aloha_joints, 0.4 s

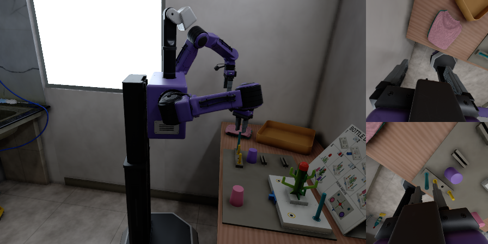R joints 105 11 76 94 -47 -94 69, 439 46 150, 0 0 -100, 62 -78 0, 30. L joints 159 -15 -38 108 49 -79 -23, 428 402 291, 0 0 -100, 0 -100 0, 94. Torso joints 755. Base. Camera 71 -1102 639, 4 93 -37, 100 -3 3
[2.775, -0.270, -0.668, 1.880, 0.862, -1.377, -0.396, 1.00, 1.837, 0.188, 1.322, 1.635, -0.827, -1.632, 1.204, 0.32, 0.755, 0.000, 0.000, 0.000]

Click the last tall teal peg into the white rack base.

[2.776, -0.270, -0.669, 1.880, 0.862, -1.376, -0.397, 1.00, 1.752, 0.175, 1.282, 1.630, -0.942, -1.560, 1.192, 0.32, 0.755, 0.000, 0.000, 0.000]
